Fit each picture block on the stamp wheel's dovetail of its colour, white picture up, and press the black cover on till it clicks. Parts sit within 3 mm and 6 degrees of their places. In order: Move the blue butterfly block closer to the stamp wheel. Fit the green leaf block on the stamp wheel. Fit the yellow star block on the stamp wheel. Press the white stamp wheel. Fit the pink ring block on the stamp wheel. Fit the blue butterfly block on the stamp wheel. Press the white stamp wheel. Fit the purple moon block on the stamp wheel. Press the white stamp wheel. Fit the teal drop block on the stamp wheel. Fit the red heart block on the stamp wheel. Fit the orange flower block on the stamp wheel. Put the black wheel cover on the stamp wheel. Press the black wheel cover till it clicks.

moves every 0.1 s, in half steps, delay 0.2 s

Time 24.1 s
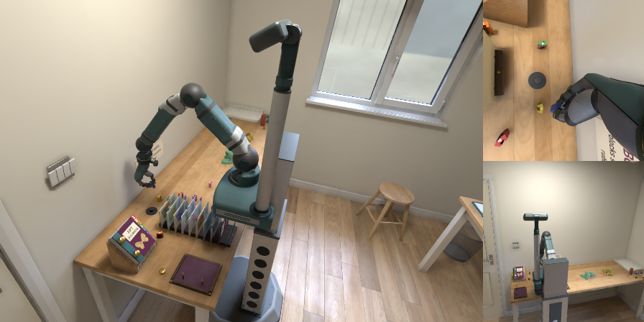C533 R406708514543586528419550469010t515534624i521559625m504559625e461582496

R587478608500558510500
R594478602500560510500t500510497
R599480599500560510500
R606482594501562512500
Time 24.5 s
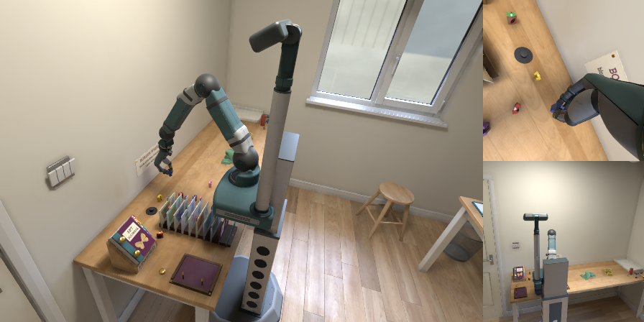C533 R424703536544589508410543507010t515534624i521559625m504559625e475574506

R611484588503564512500
R616488581503564512500
R623492576503566512500
R627496569505566513500
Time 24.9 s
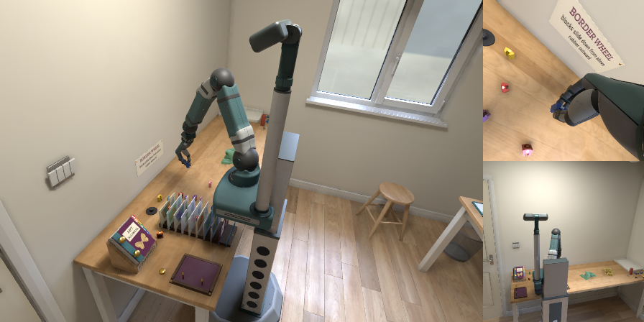C533 R450700555533594488423534554010t515534624i521559625m504559625e489569510

R630502562505566513500
R630510554505566513500
R631520549507566513500
R630536543507566513500
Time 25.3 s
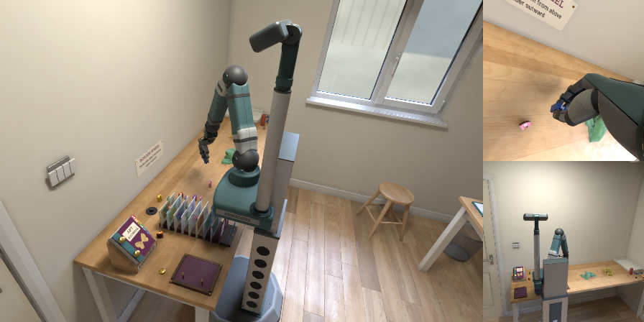C533 R472701565516596479451526583010t515534624i521559625m504559625e501567513

R625554538507562513500
R606570536508552510500
R583578533508538507500
R555578529505524503500
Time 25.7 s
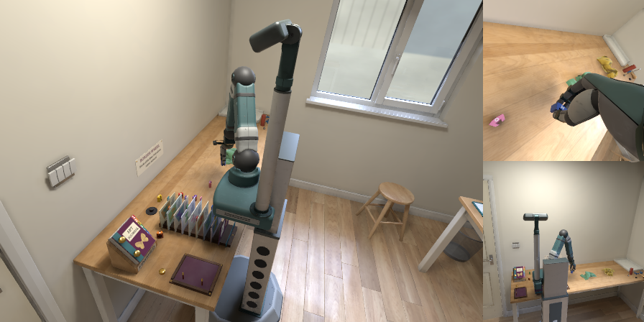C533 R496711573497598481491519598010t515534624i521559625m504559625e509572525

R535572527502514502500
R519560522502508502500
R510544516
R504524507
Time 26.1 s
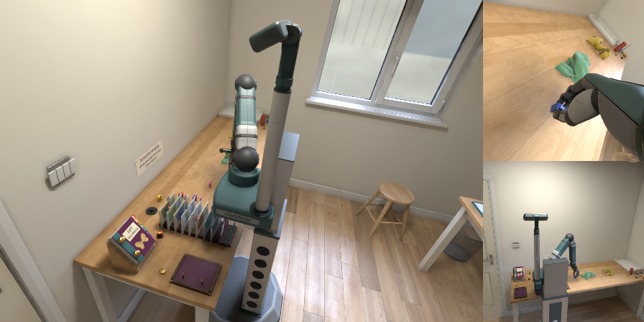C533 R503726579492598483504517598010t515534624i521559625m504559625e512584541

hold
hold
hold
R500502502
R500508502498500500500
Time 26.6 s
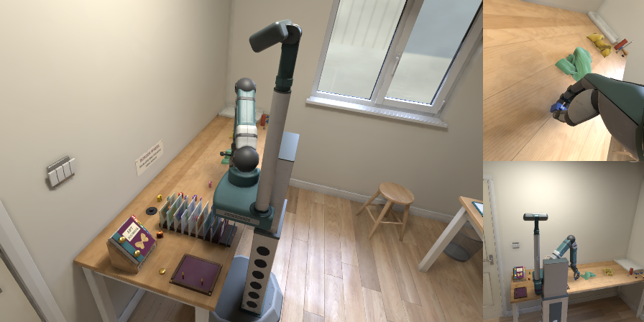C533 R504730580492598484504516599010t515534624i521559625m504559625e512587544

R500512500496502501500
R500512500496502501500
R500510500
R500508500
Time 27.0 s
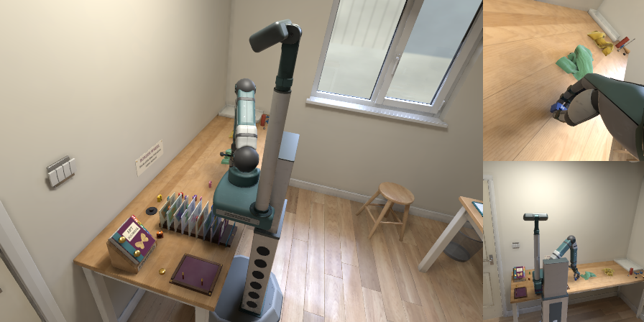C533 R504732580492598482505519598010t515534624i521559625m504559625e512588545

R500508500
R500506500
R500504500
R500504500
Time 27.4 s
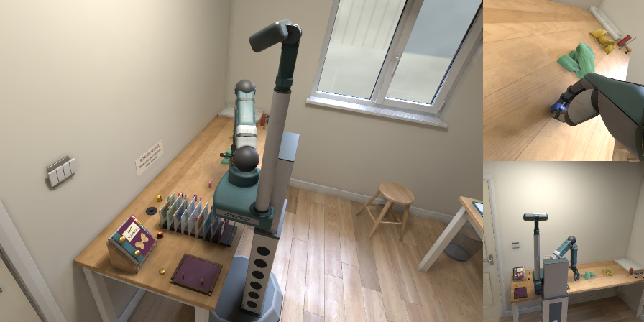C533 R504733580492598482505519598010t515534624i521559625m504558625e512590546

hold
hold
R500500500
hold
hold
hold
R500500500
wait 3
Rt500507498i500495499m500498499
Rt500502500i500499500m500499500
Rt500499500i500501500m500501500
Rt500497500i500503500m500503500
Rt500495500i500505500m500506500
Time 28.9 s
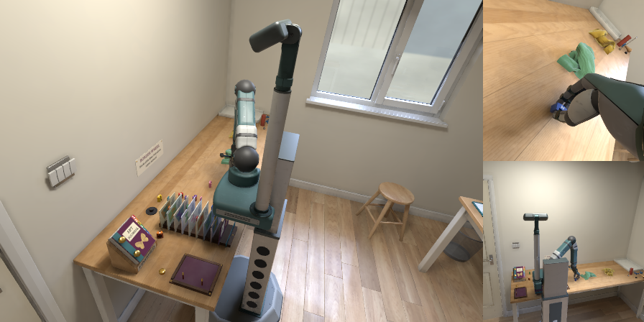C533 R504733580492598482505519598011t515533625i521559626m504559625e512590546

Rt500493500i500508500m500508500
Rt500495500i500505500
hold
hold
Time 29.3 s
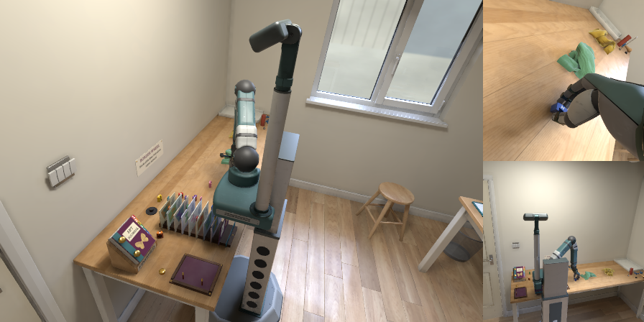C533 R504733580492598482505519598025t515527625i521567625m504567625e512590546

hold
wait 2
R500486500
R500470498
R492462483498500500500
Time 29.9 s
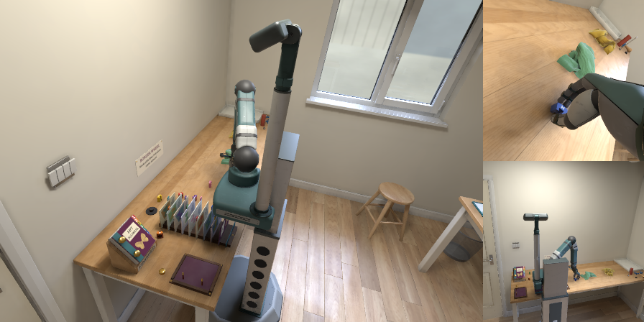C533 R504732580492598482505519598026t515526625i521567625m504568625e512589546

R480464465497500503500t500495500i500505500m500505500
R449472454493500506500
R419480446488500511500
R396484445484502512500
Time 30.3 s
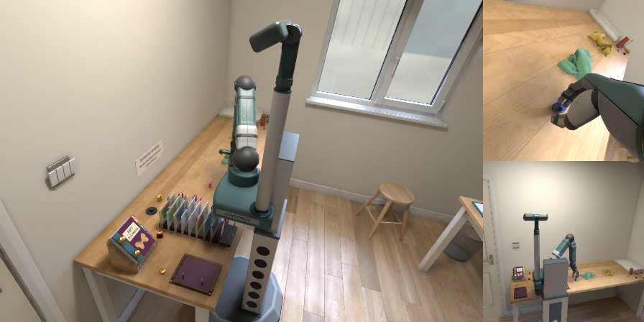C533 R499725574489597479505521598033t515523625i521571626m504571625e509582538

R386486445482502512500
R381488444482502510500
R381488440481502508500
R380488436481502506500
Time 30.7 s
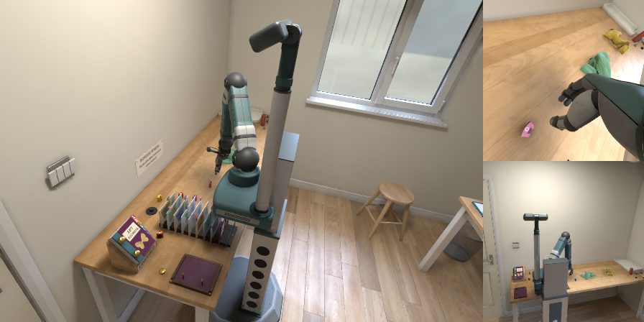C533 R473721560481592466504535594036t515521625i521572626m504573625e497578531

R382490429480502504500
R387492424482504502500
R390492417481504498500
R395492412483504496500
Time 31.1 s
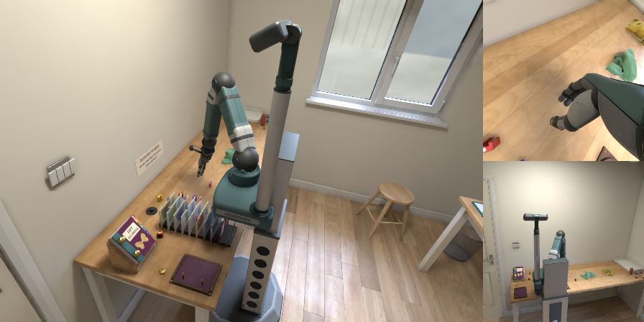C533 R449719545478586454505548588036t515521625i521572626m504573625e484577522

R402494407485504495500
R407494401486504493500
R412494396488504492500
R417496391490504490500
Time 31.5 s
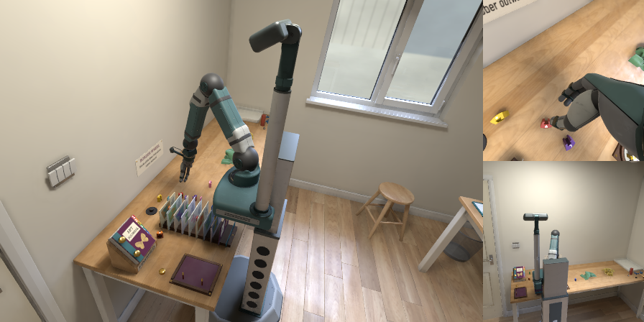C533 R429717524481582445510557582036t515521625i521572626m504573625e473578511

R423496388492504490500
R430498386494506489500
R436500385496506489500
R442502382497504488500
